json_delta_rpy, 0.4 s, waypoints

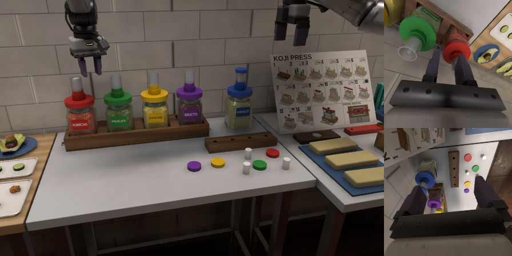R 160 -60 349, -1 1 -100, -98 17 1, 94. L 401 514 262, 3 1 -100, -7 100 0, 32. Base. Camera -560 677 515, 79 -43 -44, -47 -88 0

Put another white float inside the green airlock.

{"right": {"position": {"x": 0.3, "y": -0.1, "z": 0.1}}, "left": {"position": {"x": -109.4, "y": -99.5, "z": -13.4}, "rotation": {"roll": -0.3, "pitch": 0.8, "yaw": -2.3}}, "base": {"forward": 0.0, "left": -0.1, "turn_left": 0.0}}
